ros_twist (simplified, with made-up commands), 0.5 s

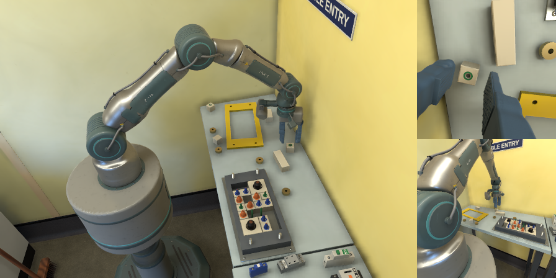R 658 -130 78, -1 0 -100, -80 60 1, 41. Base. Camera 40 -889 973, 27 69 -67, 89 -45 -11

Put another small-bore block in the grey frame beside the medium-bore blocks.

twist: {linear: {x: 0.023, y: 0.013, z: -0.024}, angular: {x: -0.01, y: 0.00, z: 0.04}}
gripper: {position: 0.041}
cmd_vel: {linear: {x: 0.000, y: 0.000}, angular: {z: 0.000}}
